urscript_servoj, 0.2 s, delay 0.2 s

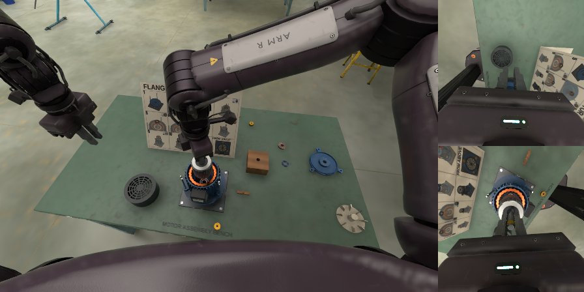R joints 118 3 -112 102 -65 23 79, 399 46 1030, -1 0 -100, -94 -33 1, 14. L joints 138 63 -133 109 -84 19 27, 443 348 1082, 0 0 -100, 98 -20 0, 12. Torso joints 780. Base. Camera 130 0 1479, 57 -2 -82, -3 -100 0
servoj([2.0580, 0.0605, -1.9515, 1.7861, -1.1284, 0.4071, 1.3812]) # right
rq_move(222) # right
servoj([2.4014, 1.0963, -2.3179, 1.8968, -1.4712, 0.3301, 0.4767]) # left
rq_move(227) # left
set_torso([0.780])
set_base([0.000, 0.000, 0.0000])

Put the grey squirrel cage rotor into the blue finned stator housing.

servoj([2.0333, 0.0451, -1.9631, 1.7740, -1.1188, 0.3842, 1.3829]) # right
rq_move(255) # right
servoj([2.4019, 1.0982, -2.3182, 1.8990, -1.4710, 0.3286, 0.4775]) # left
set_base([0.000, 0.000, 0.0003])
